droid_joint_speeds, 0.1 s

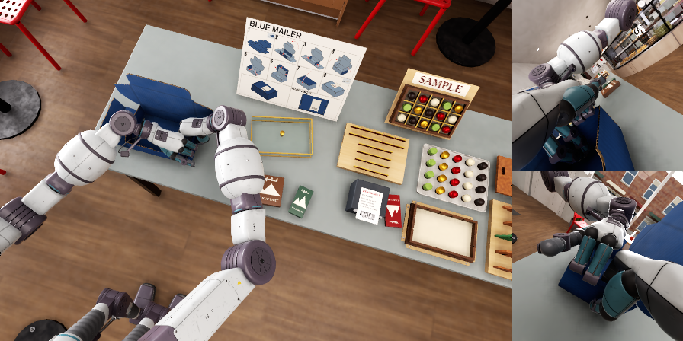R joints 65 28 -51 69 93 -73 -71, 751 -80 833, -1 15 -99, -5 99 15, 3, tips 21 37 152, 26 60 154, 5 61 155. L joints 47 15 -33 82 84 -63 -73, 698 -95 847, 14 -48 -86, 3 87 -48, 0, tips 71 -123 96, 33 -62 79, 7 -62 82. Torso joints 519. Base. Camera 377 -411 1936, 29 6 -96, 29 -96 2

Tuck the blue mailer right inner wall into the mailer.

[0.01, -0.01, 0.00, -0.05, 0.01, -0.01, -0.03, 1.00, 0.000, 0.000, 0.000, 0.000, 0.000, 0.000, 0.000, 0.000, 0.000, 0.00, -0.04, -0.01, -0.12, 0.01, 0.02, -0.11, 1.00, 0.000, 0.000, 0.000, 0.000, 0.000, 0.000, 0.000, 0.000, -0.013, -0.002, 0.000, 0.000, 0.00]
